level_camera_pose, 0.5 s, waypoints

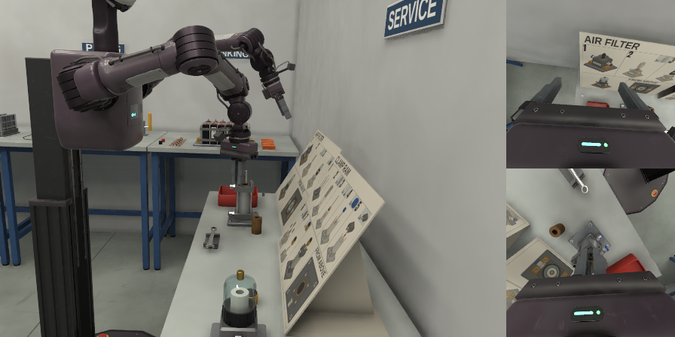R -34 321 1197, 0 100 0, -82 0 57, 9. L 124 139 1471, 45 89 2, 4 0 -100, 110. Base. Camera 462, 1 23 97, 100 -4 0
R491580549500600500418500557009 L531535618545589502504500400110 B500500500

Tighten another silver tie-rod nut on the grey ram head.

R491580549500600501456499590024
